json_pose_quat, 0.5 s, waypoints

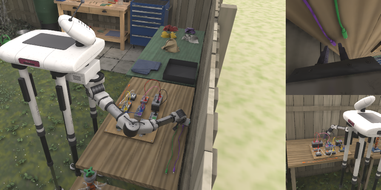R 835 221 832, 13 57 -81, -98 21 -1, 31. Base. Camera 868 -1113 1984, -21 79 -57, 96 29 4
{"arm": {"position": [0.835, 0.221, 0.832], "rotation": [0.239, -0.600, 0.739, 0.190], "gripper": 0.031}, "base": [0.000, 0.000, 0.000]}

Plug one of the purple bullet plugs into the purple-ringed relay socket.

{"arm": {"position": [0.835, 0.221, 0.818], "rotation": [0.238, -0.600, 0.740, 0.190], "gripper": 0.000}}
